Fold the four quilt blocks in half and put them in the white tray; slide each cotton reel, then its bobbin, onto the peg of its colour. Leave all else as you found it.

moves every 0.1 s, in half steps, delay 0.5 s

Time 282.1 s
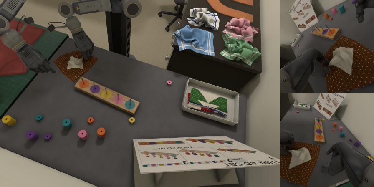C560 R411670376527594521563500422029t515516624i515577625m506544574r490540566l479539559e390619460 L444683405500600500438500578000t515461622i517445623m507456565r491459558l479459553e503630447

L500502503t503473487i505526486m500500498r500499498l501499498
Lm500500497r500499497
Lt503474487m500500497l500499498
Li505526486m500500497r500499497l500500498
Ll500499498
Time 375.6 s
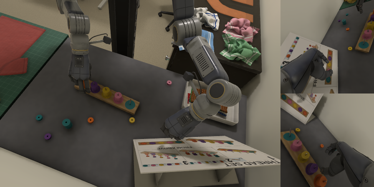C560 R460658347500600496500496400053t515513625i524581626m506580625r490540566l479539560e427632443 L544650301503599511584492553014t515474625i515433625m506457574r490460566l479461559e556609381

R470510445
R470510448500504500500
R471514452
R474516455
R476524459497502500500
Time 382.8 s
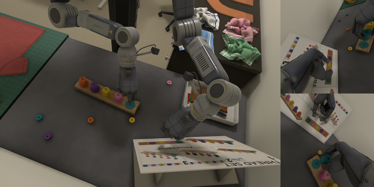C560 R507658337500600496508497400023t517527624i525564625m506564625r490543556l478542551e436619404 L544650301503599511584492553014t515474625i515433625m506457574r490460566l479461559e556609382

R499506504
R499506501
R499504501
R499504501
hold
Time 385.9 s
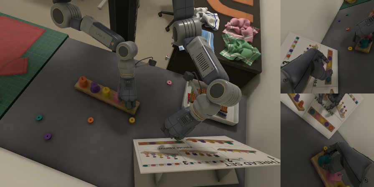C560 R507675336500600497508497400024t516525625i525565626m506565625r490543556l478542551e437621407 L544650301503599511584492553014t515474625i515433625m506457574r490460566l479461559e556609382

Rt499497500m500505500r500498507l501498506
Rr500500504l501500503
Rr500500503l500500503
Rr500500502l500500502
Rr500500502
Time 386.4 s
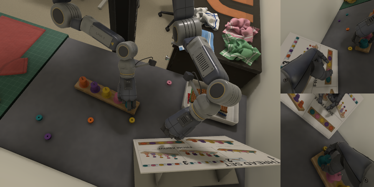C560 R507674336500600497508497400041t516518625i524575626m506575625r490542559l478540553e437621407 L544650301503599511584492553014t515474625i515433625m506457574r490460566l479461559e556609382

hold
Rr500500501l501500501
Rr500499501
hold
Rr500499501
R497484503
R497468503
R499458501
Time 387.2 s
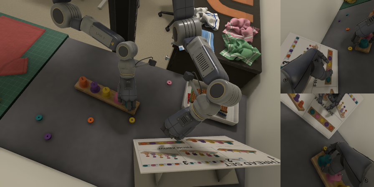C560 R507674337500600497508497400043t515518625i524576626m506576625r490541565l479540559e437621407 L544650301503599511584492553014t515474625i515433625m506457574r490460566l479461559e556609382

R499452501500498500500
R497458500500494500500
R499468496500490500500e490492487
R500476492500482500500e487490485
R501478484500474500500
R503484480500468500500
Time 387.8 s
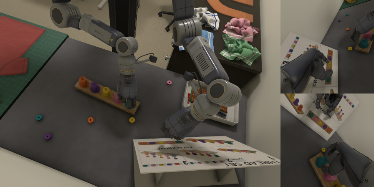C560 R507668337500600497508497400043t515518625i524576626m506576625r490540566l479540559e436621406 L544650301503599511584492553014t515474625i515433625m506457574r490460566l479461559e556609382

R503488477500466500500
R500492477500466500500
R501494476500466497500
R503500477501468499500
R503504475500468500500
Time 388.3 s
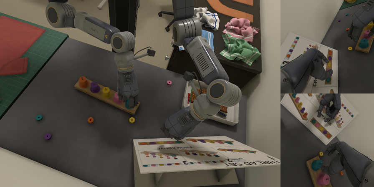C560 R507660333500600497524497403043t515518625i524576626m506576625r490540566l479540559e434619403 L544650301503599511584492553014t515474625i515433625m506457574r490460566l479461559e556609382

R503508475499468499500
R501512476499468499500
R501514479500472500500
R501516484500476500500
R503524489499480499500
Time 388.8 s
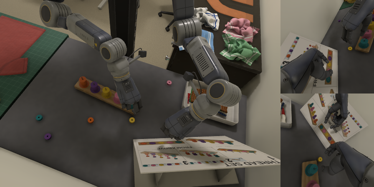C560 R508659327501600498553497415043t515518625i524576626m506576625r490540566l479540559e431615398 L544650301503599511584492553014t515474625i515433625m506457574r490460566l479461559e556609382

R503534491499484499500
R500546494499488499500
R500552497500490500500
R499554501
R497548503
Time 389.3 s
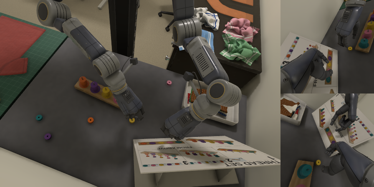C560 R510665320502600498575497434043t515518625i524576626m506576625r490540566l479540559e433609392 L544650301503599511584492553014t515474625i515433625m506457574r490460566l479461559e556609382

R499536504
R499524504
R497510503
hold
hold
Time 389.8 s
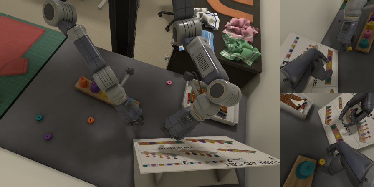C560 R510677319503600499579497439043t515518625i524576626m506576625r490540566l479540559e438609392 L544650301503599511584492553014t515474625i515433625m506457574r490460566l479461559e556609382

hold
hold
hold
R499496504
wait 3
R497502503t500506500i500494500m500495500
R497504503
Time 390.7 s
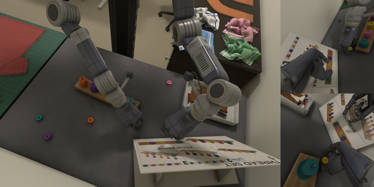C560 R510682319503600498579497439043t515518625i524576626m506576625r490540566l479540559e441609392 L544650301503599511584492553014t515474625i515433625m506457574r490460566l479461559e556609382

R500502503t500506500i500494500m500495500
Rt500506500i500493500m500495500
Rt500506500i500494500m500495500
R497500503t500507499i500493499m500495500
Rt500507499i500493499m500495500
Rt500507499i500494500m500495500
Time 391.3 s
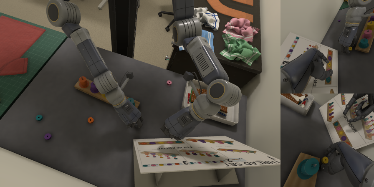C560 R510683319503600499579497439035t515521625i524572626m506572625r490540566l479540559e441609392 L544650301503599511584492553014t515474625i515433625m506457574r490460566l479461559e556609382

Rt500501500i499500500m500495500
Ri499501500m500497500
Rt501510497i499495498m500496498r500500499
Rt501520494i499489497m499492496r500500497l500500498
Rt502527490i498486495m499489494
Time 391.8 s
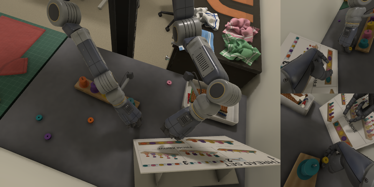C560 R510683319502600499579497439021t515528625i524562625m506565625r490540566l479540559e441609392 L544650301503599511584492553014t515474625i515433625m506457574r490460566l479461559e556609382

Rr500500497l501500497
Rm500489495r500500497
R497494503l501501498
R497490503r500500497l500500498
R499484504
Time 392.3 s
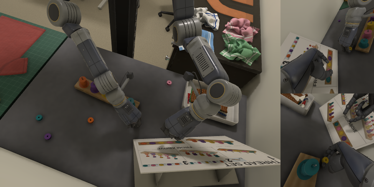C560 R510683319502600499579497439017t515529624i524560625m506562625r490540565l479540559e441609392 L544650301503599511584492553014t515474625i515433625m506457574r490460566l479461559e556609382

R500476503i498487495r500501497l500500498e487494493
R497468503e483494492
R496460504r500501498l500501498e482496496
R494452506500504500500
R492446506500508500500
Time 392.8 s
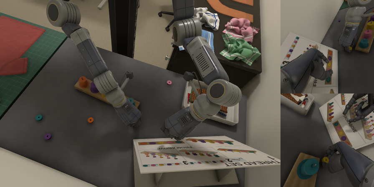C560 R510682319502600498579497439015t515530624i524560625m506561625r490540560l479540554e440609392 L544650301503599511584492553014t515474625i515433625m506457574r490460566l479461559e556609382

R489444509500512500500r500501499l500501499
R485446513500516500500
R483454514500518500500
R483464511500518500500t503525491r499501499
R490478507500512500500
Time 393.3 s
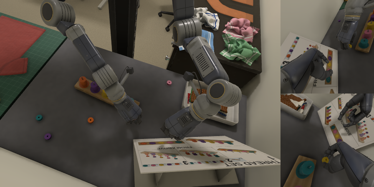C560 R509672319503600498578497437015t515530624i525560625m506561625r490541557l478541552e434609392 L544650301503599511584492553014t515474625i515433625m506457574r490460566l479461559e556609382

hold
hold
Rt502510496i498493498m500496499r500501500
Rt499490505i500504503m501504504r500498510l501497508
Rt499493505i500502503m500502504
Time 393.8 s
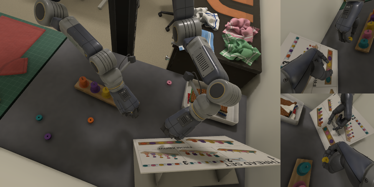C560 R506660321502600497568496426015t515531624i525559625m506562625r490542556l478542551e428611394 L544650301503599511584492553014t515474625i515433625m506457574r490460566l479461559e556609382

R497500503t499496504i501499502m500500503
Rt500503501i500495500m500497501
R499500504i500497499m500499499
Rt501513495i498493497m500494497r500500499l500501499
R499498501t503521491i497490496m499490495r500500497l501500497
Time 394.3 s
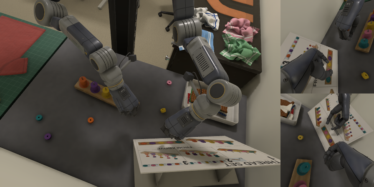C560 R506660321502600498567497426000t515542622i523554625m506554623r490541561l479540555e428611394 L544650301503599511584492553014t515474625i515433625m506457574r490460566l479461559e556609382

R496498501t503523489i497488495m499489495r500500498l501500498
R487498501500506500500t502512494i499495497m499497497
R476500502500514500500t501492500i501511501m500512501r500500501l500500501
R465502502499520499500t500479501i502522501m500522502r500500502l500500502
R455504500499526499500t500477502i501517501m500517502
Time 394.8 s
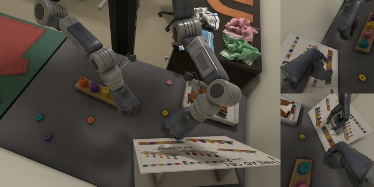C560 R506660321502600498567497426000t515543624i523551625m506553624r490540566l479539559e428611394 L544650301503599511584492553014t515474625i515433625m506457574r490460566l479461559e556609382

R450506499500528500500t499481501i500514500m500513501r500500502l500500502
R449506497500528500500t500491500l500500501
R449508497500528500500t500496500
R448510499500528500500
R446512497500528500500
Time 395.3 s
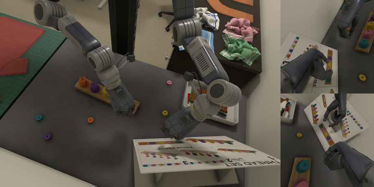C560 R501660321502600497560496420008t515538623i524561626m506561625r490540564l479539558e426613397 L544650301503599511584492553014t515474625i515433625m506457574r490460566l479461559e556609382

R445512493500530500500
R443514495501532501500
R442516493500532503500e492506511
R446518495499530501500
R449520495500526500500
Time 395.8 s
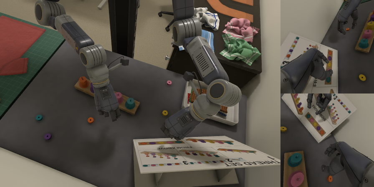C560 R488663320502600497537496407040t515520624i524574626m506574626r490540566l479539560e423618404 L544650301503599511584492553014t515474625i515433625m506457574r490460566l479461559e556609382

R458528497500522500500
R465534499500516500500
R475544500500512500500
R483550500500508500500
R492544503
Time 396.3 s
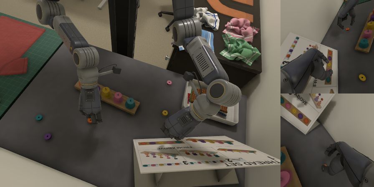C560 R473667318500600496509496400040t515520624i524575626m506574626r490540566l479539560e421621408 L544650301503599511584492553014t515474625i515433625m506457574r490460566l479461559e556609382

R497532503
R500520503
R499510501
hold
hold
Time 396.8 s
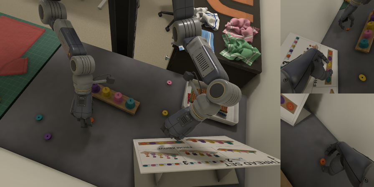C560 R464679317500600497494497400040t515520624i524575626m506574626r490540566l479539560e422623411 L544650301503599511584492553014t515474625i515433625m506457574r490460566l479461559e556609382

hold
Rt500506500i500494499m501494499
hold
Ri500494500m500494500
Rt500505500i500496500m500495500
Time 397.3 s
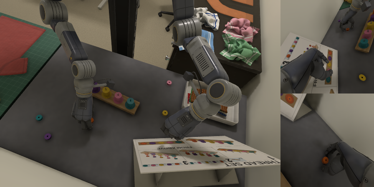C560 R464683317500600497494497400040t515519624i524575626m506574626r490540566l479539560e422623411 L544650301503599511584492553014t515474625i515433625m506457574r490460566l479461559e556609382

Rt500505500i500496500m500495500
Ri500495500m500495500
Rt500506500i500496500m500495500
Rt500507500i500496500m500495500
Rt500507500i500495500m500495500
Rt500503499m500497500
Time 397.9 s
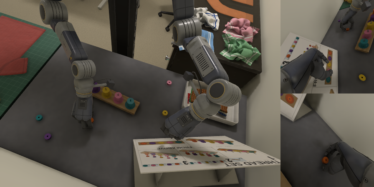C560 R464683317500600497494497400030t515522625i524568625m506567625r490540566l479539560e422623411 L544650301503599511584492553014t515474625i515433625m506457574r490460566l479461559e556609382

Ri500495500m500500499
Rt501506499i500499500m500498499
Rt501511498i499498499m500496498r500500499l500500499
Rt501513498i499498499m500495499r500500497l501500497
Ri499497499
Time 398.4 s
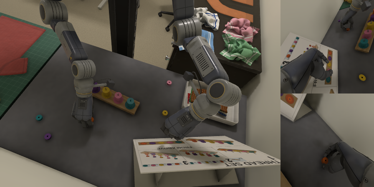C560 R464682317500600497494497400020t515526625i524561625m507561626r490540566l479539560e422623411 L544650301503599511584492553014t515474625i515433625m506457574r490460566l479461559e556609381

Rr500500497l501501497
Rm499495498r500500497l501500497
Rl500500498
Rr500500497l500500498
hold
